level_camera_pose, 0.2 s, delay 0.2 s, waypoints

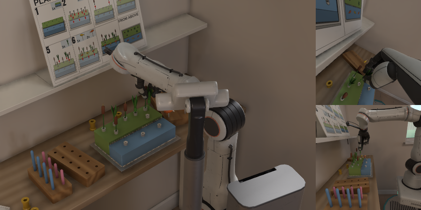R -35 1100 1621, -6 98 19, 76 -8 64, 7, tips 21 51 176, 33 77 178, 8 81 177, -14 61 79, -31 60 72. Base. Camera 1292, 0 58 81, 100 0 0
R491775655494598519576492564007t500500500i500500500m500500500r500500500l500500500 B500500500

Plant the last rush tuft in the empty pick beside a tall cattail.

R491775655494598518576493565000t501508498i499495498m500496498l501499500
